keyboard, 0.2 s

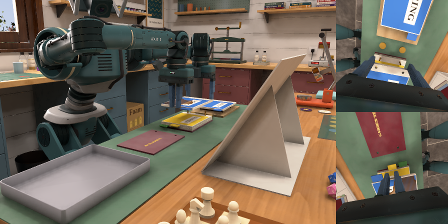R 26 197 933, -2 100 -1, -85 -1 52, 13. L 126 197 1097, 2 100 2, 85 0 -52, 90. Base. Camera 291, 0 23 97, 100 -1 0

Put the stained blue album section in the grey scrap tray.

B 0 -7 0.0
